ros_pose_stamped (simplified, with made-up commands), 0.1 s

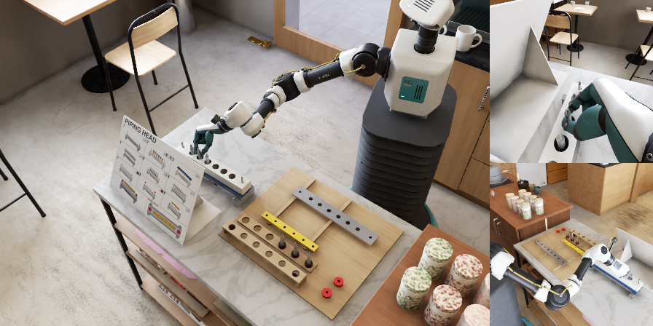R 479 -677 918, 55 -15 -83, -27 -96 -1, 2, tips 15 35 124, 17 58 126, 7 45 62, -10 43 56, -22 41 51. Base. Camera 1520 45 2160, -61 -32 -73, -40 91 -6
pose: {position: {x: 0.4785, y: -0.6766, z: 0.9185}, orientation: {x: 0.946, y: -0.132, z: 0.293, w: 0.036}}
gripper: {position: 0.0018}
thumb: {thumb_x: 0.0154, thumb_y: 0.0348, thumb_z: 0.1243}
index: {index_x: 0.0168, index_y: 0.0578, index_z: 0.1258}
middle: {middle_x: 0.0065, middle_y: 0.0453, middle_z: 0.0622}
ring: {ring_x: -0.0100, ring_y: 0.0430, ring_z: 0.0557}
little: {little_x: -0.0218, little_y: 0.0414, little_z: 0.0510}
base: {forward: 0.0000, left: 0.0000, turn_left: 0.000}

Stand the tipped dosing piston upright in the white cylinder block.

pose: {position: {x: 0.4791, y: -0.6770, z: 0.9178}, orientation: {x: 0.946, y: -0.132, z: 0.294, w: 0.036}}
gripper: {position: 0.0030}
thumb: {thumb_x: 0.0154, thumb_y: 0.0328, thumb_z: 0.1243}
index: {index_x: 0.0167, index_y: 0.0598, index_z: 0.1258}
middle: {middle_x: 0.0065, middle_y: 0.0454, middle_z: 0.0622}
ring: {ring_x: -0.0102, ring_y: 0.0433, ring_z: 0.0555}
little: {little_x: -0.0214, little_y: 0.0414, little_z: 0.0510}
base: {forward: 0.0001, left: -0.0001, turn_left: 0.000}
